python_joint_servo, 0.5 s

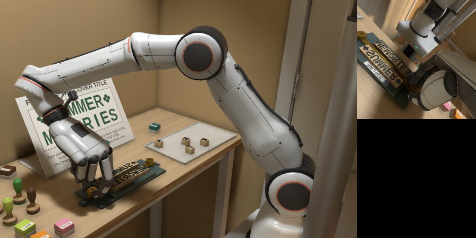R joints -28 33 79 -41 131 142, 489 238 38, 0 1 -100, -95 -31 -1, 16, tips 24 48 176, 34 85 177, 8 86 177, -14 60 80, -31 59 72. Torso joints 372. Base. Camera -209 731 571, 60 -71 -37, -75 -66 5
arm.servo_j([-0.495, 0.579, 1.371, -0.716, 2.290, 2.477])
arm.gripper.move(0.016)
arm.move_thumb(0.024, 0.048, 0.176)
arm.move_index(0.034, 0.085, 0.177)
arm.move_middle(0.008, 0.086, 0.177)
arm.move_ring(-0.014, 0.060, 0.080)
arm.move_little(-0.031, 0.059, 0.072)
torso.move(0.372)
base.move(0.000, 0.000, 0.000)

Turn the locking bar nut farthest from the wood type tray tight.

arm.servo_j([-0.722, 0.401, 1.623, -1.059, 1.974, 1.841])
arm.gripper.move(0.026)
arm.move_thumb(0.023, 0.042, 0.176)
arm.move_index(0.034, 0.089, 0.178)
arm.move_middle(0.008, 0.091, 0.177)
arm.move_ring(-0.014, 0.059, 0.081)
arm.move_little(-0.031, 0.059, 0.073)
base.move(0.000, 0.000, -0.001)
